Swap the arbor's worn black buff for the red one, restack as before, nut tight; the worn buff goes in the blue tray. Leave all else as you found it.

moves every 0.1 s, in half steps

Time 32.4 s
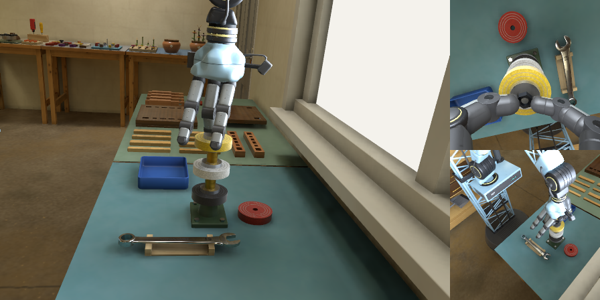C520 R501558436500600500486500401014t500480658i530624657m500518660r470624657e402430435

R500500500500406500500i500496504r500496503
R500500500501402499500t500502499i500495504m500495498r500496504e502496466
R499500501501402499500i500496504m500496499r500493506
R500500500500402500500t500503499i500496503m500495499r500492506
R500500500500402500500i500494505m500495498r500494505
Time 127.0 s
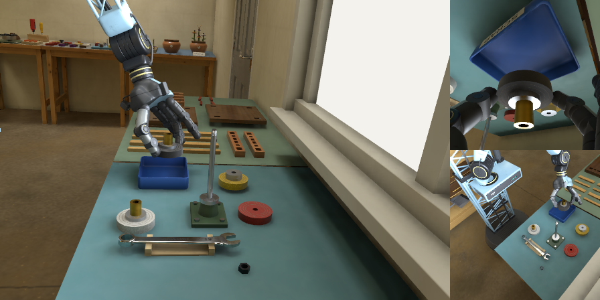C520 R470588485540588475551501586073t500450676i530600675m500547678r470599675e387432466

R497532500
hold
R500500500500500500500
hold
hold
Ri500507496r500508495
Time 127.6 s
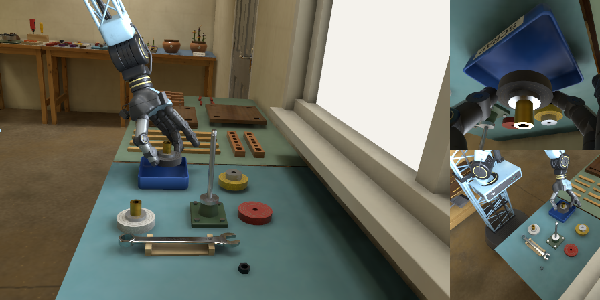C520 R470592485540588476551500586073t500450676i530600675m500547678r470599675e389434469

Ri500509495r500509495
Ri500509495r500509495
Ri500509494r500509494
Ri500505496r500509494
Rr500508494
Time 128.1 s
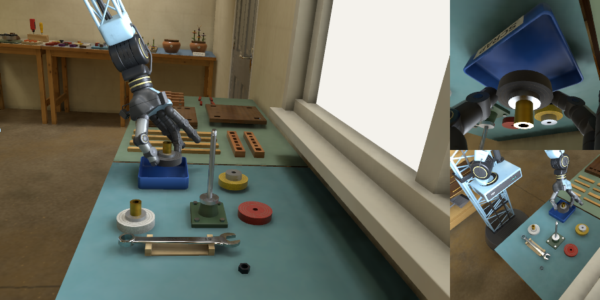C520 R470592485540588476551500586073t500450676i530610669m500547678r470614666e389434469

Ri500503498r500508494
Ri500504498r500503497
hold
hold
R501518499
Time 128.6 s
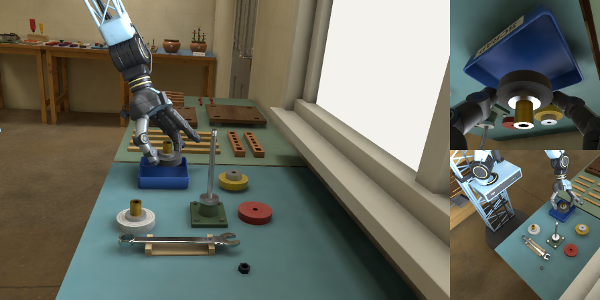C520 R470592485540588476551500586073t500450676i530612667m500547678r470614666e389434469

R503538500
R503550500
R501544501
R499530499
R499520499
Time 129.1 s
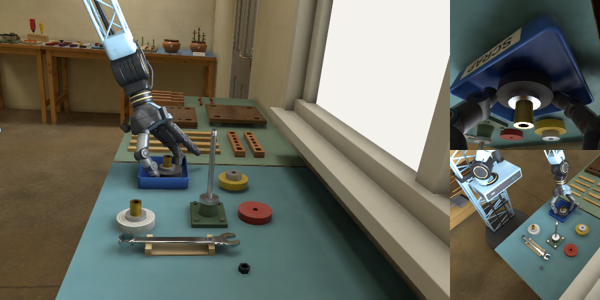C520 R470603485540588476551500586073t500450676i530612667m500547678r470614666e393440477

R500514500
R499512499
R500508500
hold
hold
Rt500508499i500504497m500487498r500502499
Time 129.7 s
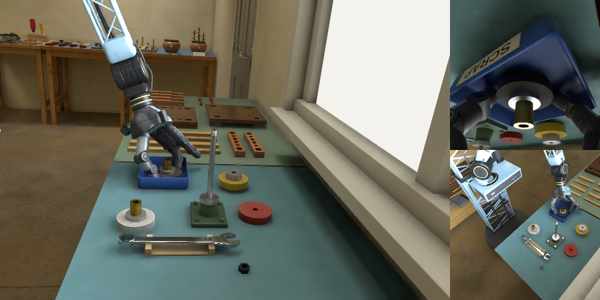C520 R470604485540588476551500586074t500450676i530612667m500547678r470614666e393441479

Rt500501500i500501500m500500501r500501500
Rt500499500i500499500m500501500
hold
Rt500499500
Rt500499500m500501500
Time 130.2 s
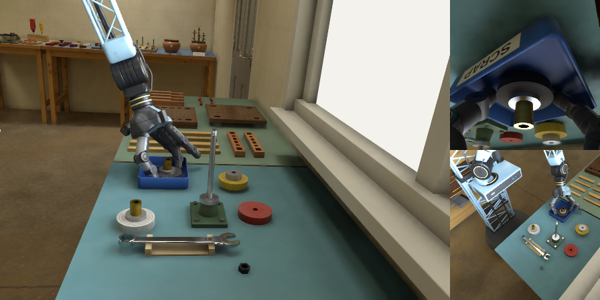C520 R470604485541588476551500586078t500448676i530612667m500549678r470613667e393441479

Rt500495500i500502499m500505500
Rt500492500i500506496m500509500r500506495
Rt500493500i500509494m500510500r500507495
Rt500497500i500509493m500509500r500510492
Ri500507494m500507500
Rt500501500r500506495
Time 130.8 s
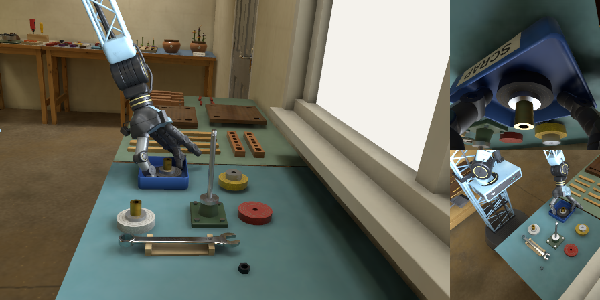C520 R470605485541588476551500586092t500441676i530621660m500557678r470620661e393441479

R500492500i500505496m500503501
R499476499i500503497m500501501
R499452496i500505496m500498500
R499430496i500502498m500496500r500501499
R500422500m500496500
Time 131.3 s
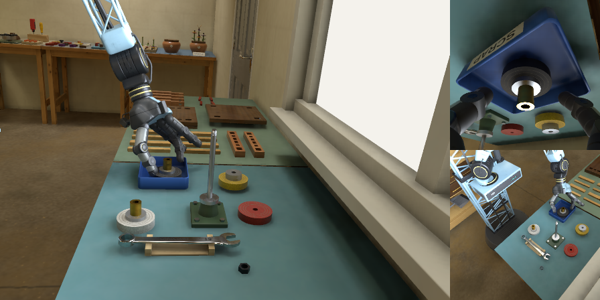C520 R470596484541588476551500586093t500442676i530624657m500558678r470624658e390436472

R500432500
R500456500
R500480500
hold
hold
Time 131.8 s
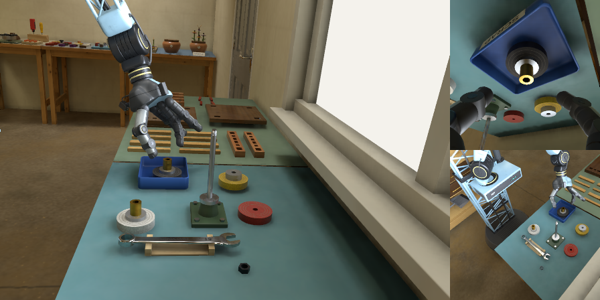C520 R470586484540588476551500586091t500442676i530625657m500556678r470623658e386431464

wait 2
Rt500495502m500505501
Rt500486503m500516502
Rt500472502m500522502
Rt500473500m500529499
Rt500477497
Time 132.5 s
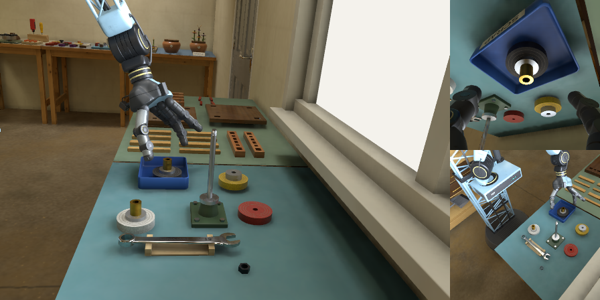C520 R470586484540588476551500586136t500419679i530625657m500579680r470623658e386431464

Rt500489498
Rt500494498m500503499
hold
R501500499501500501500t500500499m500498499
R503500497506500513500t500504500m500495500e513496478
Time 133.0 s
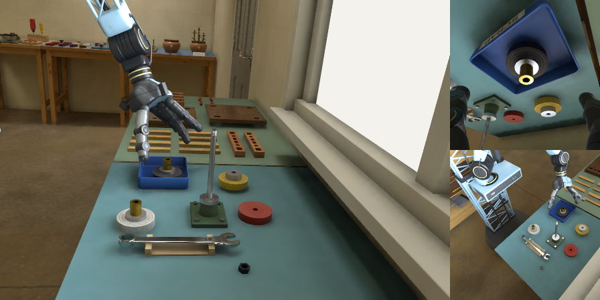C520 R470586484540588476551500586152t500408676i530625657m500590678r470623658e386431464

R504498496514500525500t500508500m500492500e526494458
R507498496518500532500t500510500m500491500e537496445
R507500496521500535500t500510500m500490500e544500442
R506502497521500535500t500509499m500490499e548506446
R506502497522500534500t500507499m500489499e550510450
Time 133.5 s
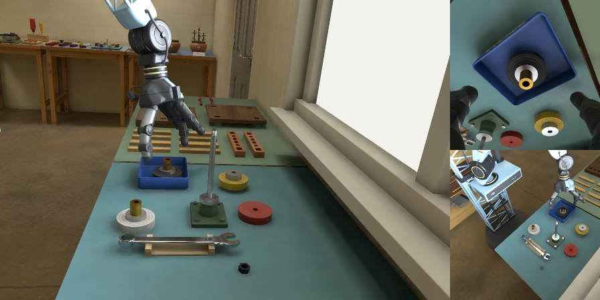C520 R471587484517598489550501586131t500421677i530625657m500575678r470623658e395431453

R504514499518500529500t500506499m500489499
R504530499516500524500t500506500m500489500
R501532499510500518500t500507500m500489501
Rt500508500m500489501
R500502500t500509500m500488500
